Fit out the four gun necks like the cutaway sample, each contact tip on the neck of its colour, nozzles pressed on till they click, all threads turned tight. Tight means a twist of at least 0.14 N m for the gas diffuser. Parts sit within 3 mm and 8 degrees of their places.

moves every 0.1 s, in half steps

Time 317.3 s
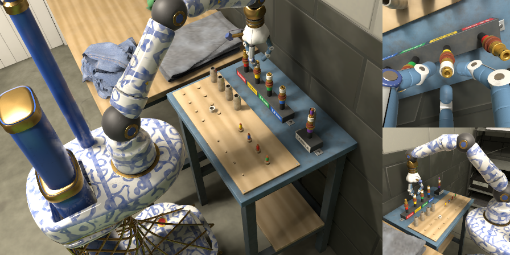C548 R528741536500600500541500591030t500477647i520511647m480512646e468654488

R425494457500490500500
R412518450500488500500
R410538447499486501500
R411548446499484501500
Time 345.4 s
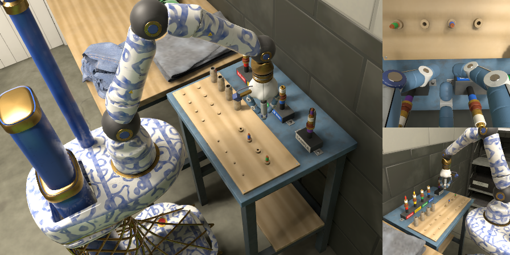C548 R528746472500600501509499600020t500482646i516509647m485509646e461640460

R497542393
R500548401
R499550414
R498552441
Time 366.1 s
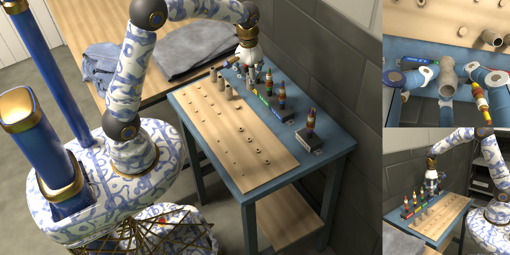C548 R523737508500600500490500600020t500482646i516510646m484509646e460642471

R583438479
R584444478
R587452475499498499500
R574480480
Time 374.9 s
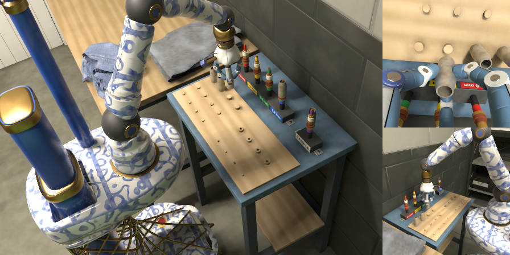C548 R504748525501600500499500600021t500482646i515509646m484510646e456642479

R552418492
R565422490i474485482
R573428490
R578436488
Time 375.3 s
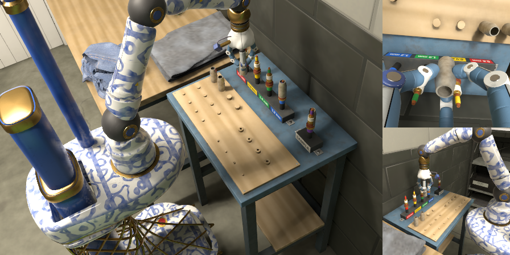C548 R518732523500600500499500600020t500482646i514509645m483510646e457642476

R583444488
R590452486
R587468486
R562506490
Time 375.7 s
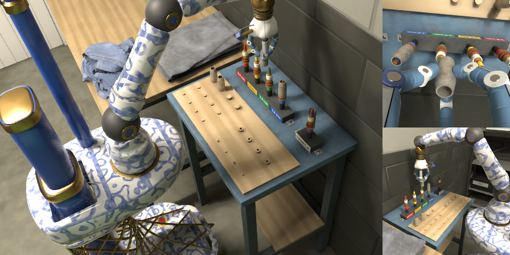C548 R536724520500600500499500600020t500482646i514509645m483510646e467648478

R534542493
R513552498
R503542500
R499522499
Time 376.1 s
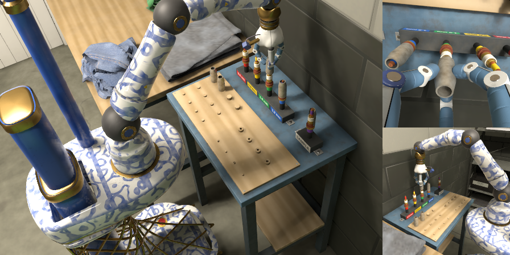C548 R538733519500600500499500600020t500482646i514509645m483510646e471652479

hold
R499500499
Ri475484482
hold
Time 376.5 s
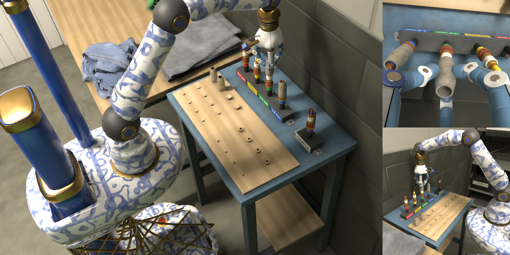C548 R538734519500600500499500600020t500482646i514509645m483510646e471651479

R500502500
R499506499
R499510499
R499512499
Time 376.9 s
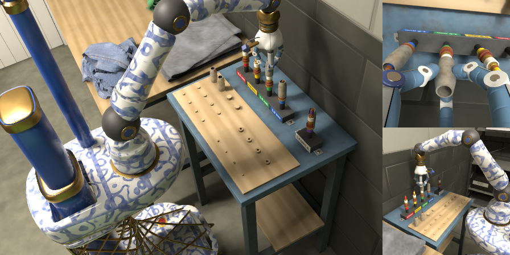C548 R538735519500600500499500600020t500481646i515508645m484510646e471652479

R499512501
R499512501
R499516501
R499520499
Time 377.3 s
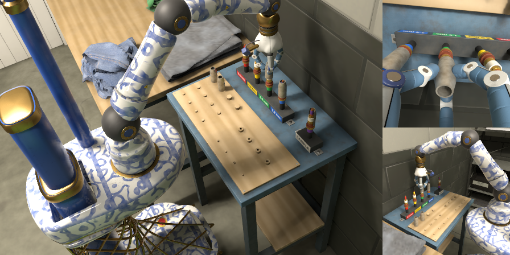C548 R538739519500600500499500600020t500481646i515508645m484510646e472652479

R499522499
R500522500
R499522501
R499524501
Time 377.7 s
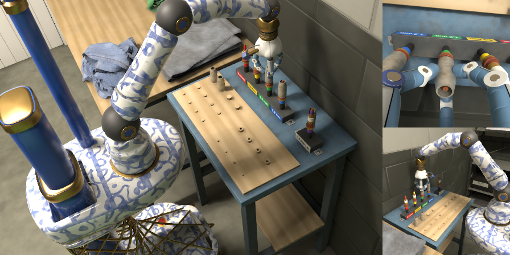C548 R538743519500600500499500600020t500481646i515508645m484510645e473653480

R499526501
R500526500
R500524500
Ri476485484m525484483
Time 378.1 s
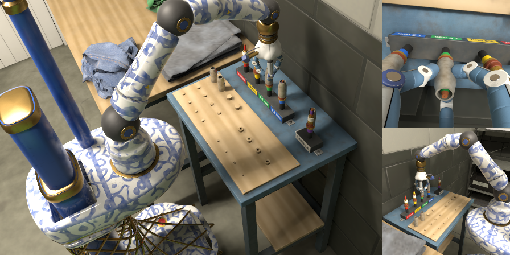C548 R538745519501600500499500600020t500481646i514508645m484510645e473654480

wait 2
R500504500
R500496500
R500494500
Rt500523487i476486484m524483483
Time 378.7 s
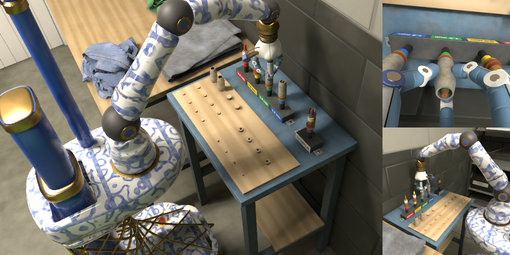C548 R538745519500600500499500600020t500481646i514508645m484510645e473654480

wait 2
R500498500t500512494i487492493m513490493
Rt500499500i500499500m501500500
Ri501500500m499500500
R500494500t500499500i501501500m499501500
R500476500t500499499i501501499m499501499
R497454500t500498499i502501499m498501499
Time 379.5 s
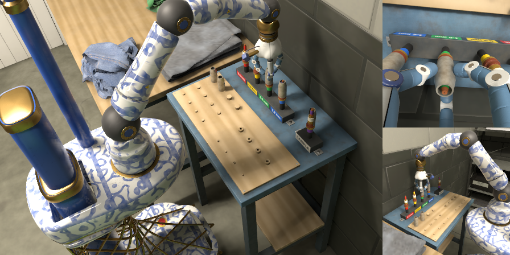C548 R538743520500600500499500600026t500478646i517509646m482511646e473653480

R483442506501498501500t500497500i503502500m497502500
R464444515i505503501m498501501
R436470530500498500500t500497501m498501501
R412500540i503502501
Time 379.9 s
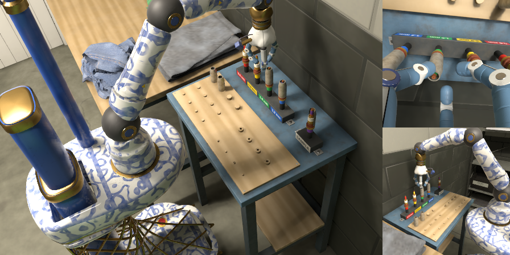C548 R530733523500600500498500600032t500475646i520511646m479513646e467648478

R401524546499498501500m499500500
R402532545499496501500
R403540543i501501500
R406548541
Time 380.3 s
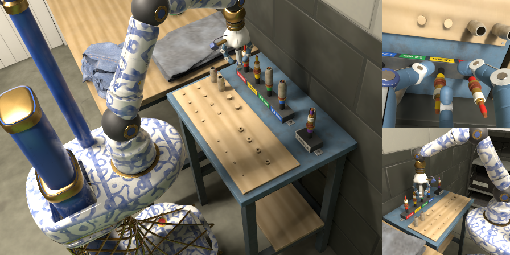C548 R510740532501600500496500600035t500474647i522512646m478513646e458644481

R419556536501498501500e474500525
R433560530e484506529
R457558519500498500500e496512524
R479550508500498500500
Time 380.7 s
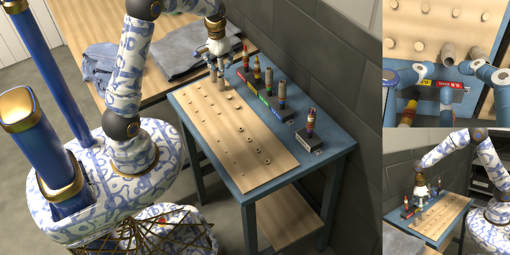C548 R496752539500600500495500600035t500474647i523513646m478513646e454645486

R493530502
R499510501
hold
hold
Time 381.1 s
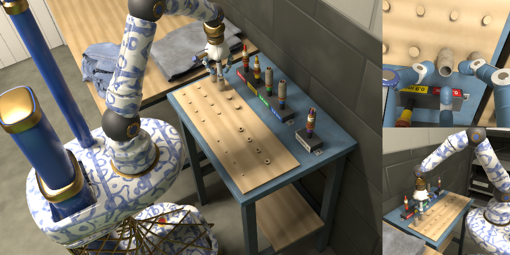C548 R495756539500600500494500600035t500474647i523513646m478513646e455646487

R501506499
R500516497
R500526497
R500532500
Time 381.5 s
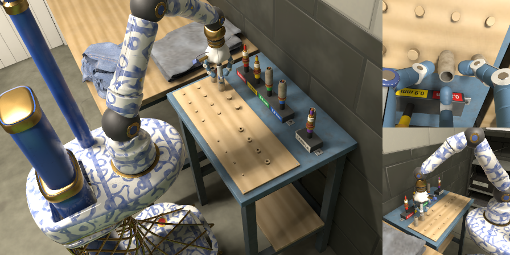C548 R495760539500600500494500600035t500474647i523513646m478513646e456647488

R500534500
R500532500
R500520500
hold
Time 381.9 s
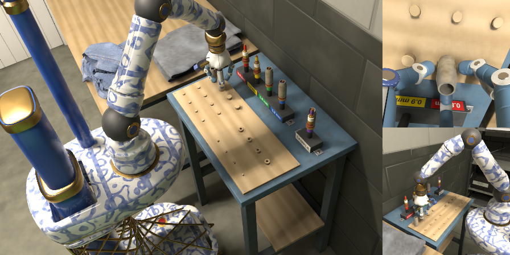C548 R496765539500600500494500600035t500474647i523513646m478513646e458650490

hold
hold
Rt500505500i496498500m503498500
hold
Rt500505500m503498501
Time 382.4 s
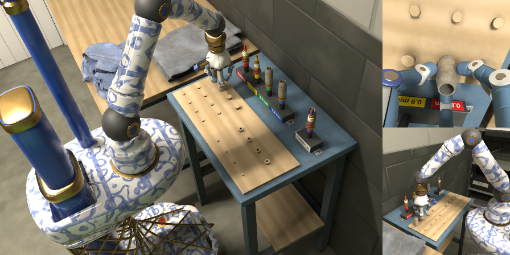C548 R496765539500600500494500600029t500478647i520511646m480511646e458650490

Rt500505500i496498500m503498500
Rt500505500i496498500m504498500
Rt500501500i496498500m504498500
Rt500502499i499499499m501500499
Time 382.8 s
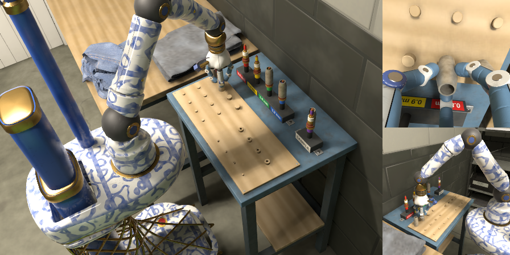C548 R496765539500600500494500600025t500480647i518511647m482510647e458650490

Rt500510495i488493494m511493494
Rt500520490i478487487m521488487
Rt500524486i472483480m528484481
R500494500t500523487i473483481
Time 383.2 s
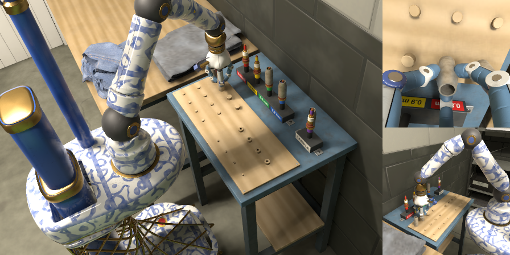C548 R496765539500600500494500600021t500483646i516511646m484509646e458650490

R500482500m526485482
R500468500t500517492i480486487m520489488
R500458500t500515492i481487488m518489489
R506442500t500517492i480486487m520489488
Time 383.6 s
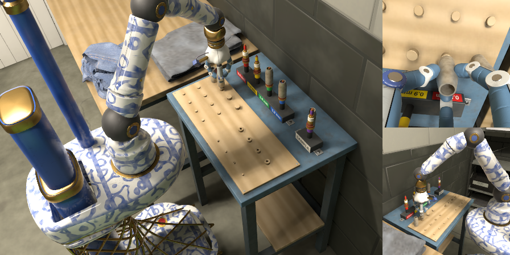C548 R496758539500600500494500600021t500482646i516510646m484509646e456647488

R514424500t500519490i477485485m522487486
R531410499t500521488i474483482m525486483
R552406497t500523488i473483481m526485483
R571410498
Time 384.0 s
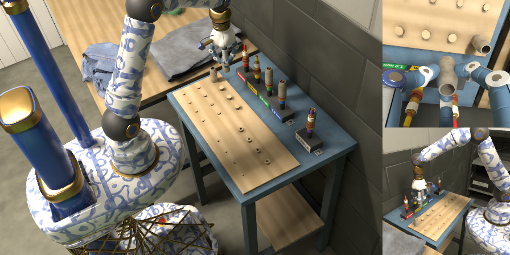C548 R503740538500600500494500600020t500483646i516510646m484509645e455644483

R582416498t500522488
R590426498
R600436496
R592466496
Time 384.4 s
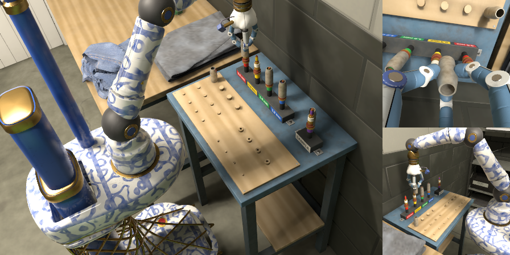C548 R520726538500600500494500600020t500483646i516510646m484509645e462648484

R569512497
R540542499i474482481
R518550498
R504536498
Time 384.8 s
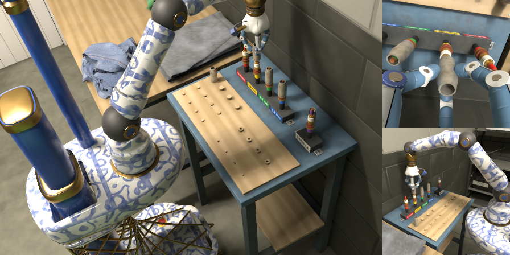C548 R530732537500600500494500600020t500483646i516510646m484509645e469654486

R500518500
hold
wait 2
R500500497
R498504496
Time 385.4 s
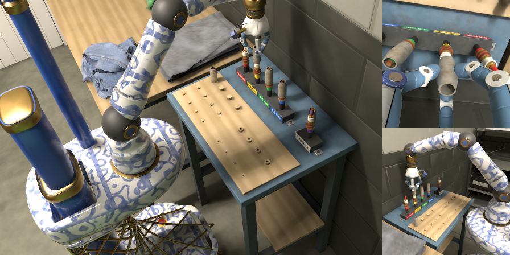C548 R529734537500600500494500600020t500483646i516510646m484509645e469654486

R498508496
R500510497
R500512500
R500514500i474481481m526486483
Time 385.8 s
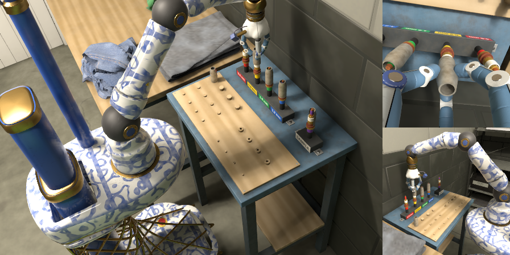C548 R529736537500600500494500600020t500483646i516510646m484509645e469654486

R500516500
R500520500
R500522500
R500522500
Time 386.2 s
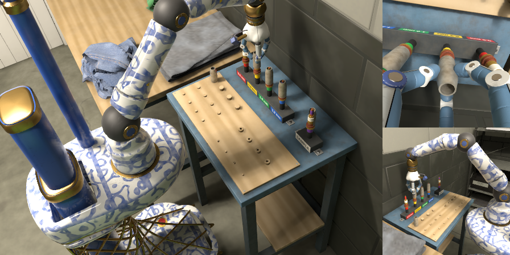C548 R530739537500600500494500600020t500483646i517510646m485509645e470655487

R500522500
R499522499
R499526499
R500526500
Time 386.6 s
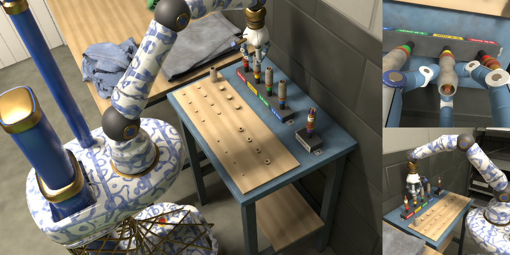C548 R529743537500600500494500600020t500483646i517509646m485509645e471656487

R500524500m524485484
hold
hold
R499504499
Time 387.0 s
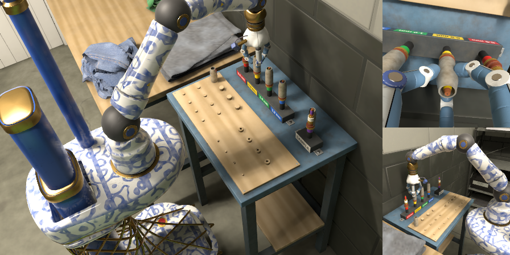C548 R530745537501600500494500600020t500483646i517509646m485509645e471656488

R499496499
R499494499
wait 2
R499498499t500512495i485490492m513492493
Rt500499500i499500500m501500500
Ri501500500m499500500
R499494499t500499500i501500500m499501500
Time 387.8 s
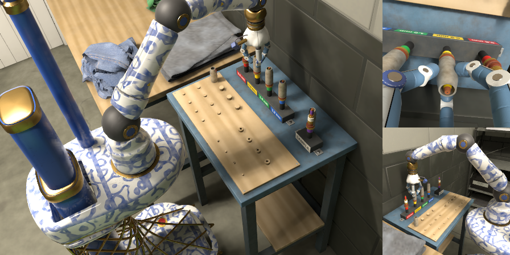C548 R530744537500600500494500600024t500481647i518511647m483510646e471656487

R499476499t500499499i501500499m499500499
R497456500t500498499i502501499m499501499
R486446506t500494500i505503500m496502500
R469450512i504502501
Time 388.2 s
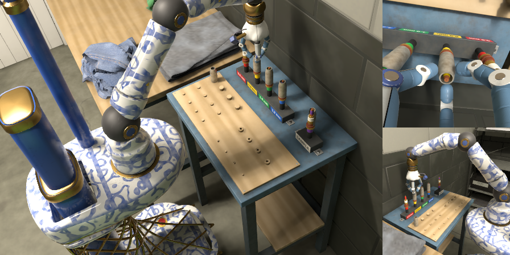C548 R528737537500600500494500600029t500478646i520511646m482511645e469654486

R440476523500502500500
R417508532499504501500t500498500m498501501
R406530538499504501500
R408538536500504500500
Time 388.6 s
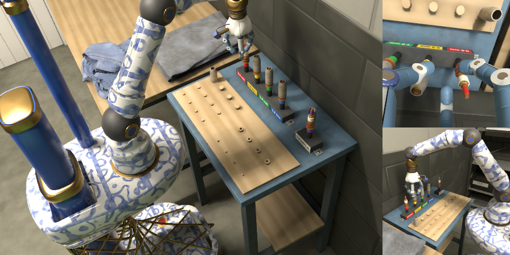C548 R513737543500600500496500600036t500474646i523513647m478513647e461649487

R409544532500504500500m499500500
R412546532501504501500e465494522
R420550529500504503500
R433552524500504500500
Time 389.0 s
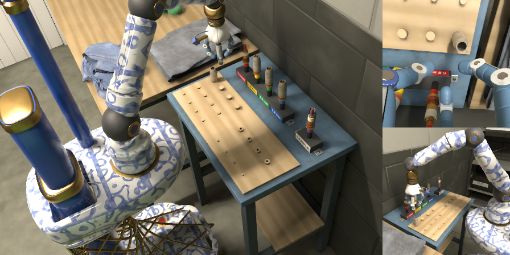C548 R497745549500600500499500600037t500474646i523513647m477513647e454648491

R455550515
R476544508
R492526503
hold
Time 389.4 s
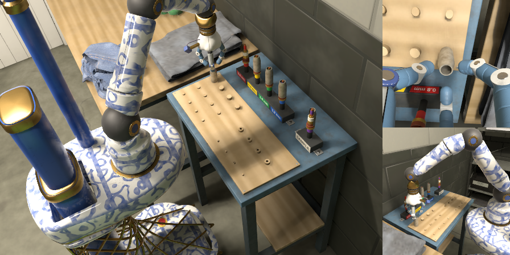C548 R489755552500600500500500600037t500474646i523513647m477513647e453650494

R500500500
hold
R500502500
R500508500
R500516497
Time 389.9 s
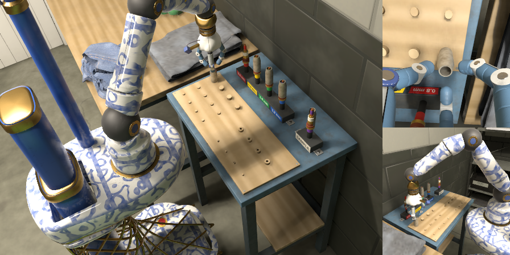C548 R489756552500600500500500600037t500474646i523513647m477513647e453650495

R500524497
R501530499
R500534500
R500534500
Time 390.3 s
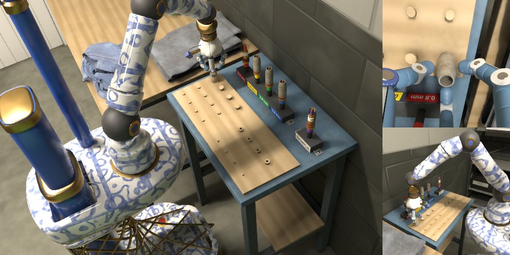C548 R489761552500600500500500600037t500474646i523513647m477513647e455652497

R500522500
hold
hold
hold
Rt500504500i494497499m504497500
